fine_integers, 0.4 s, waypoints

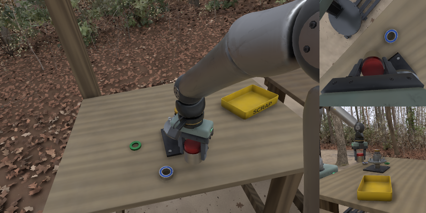R 432 91 68, 0 0 -100, 61 79 0, 58. Base. Camera -8 187 539, 84 -3 -54, -12 -98 -13
43160,9080,6838,10056,29738,47,5751,0,0,0

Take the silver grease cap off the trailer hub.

42763,9130,2438,10959,29416,46,4714,1,45,0
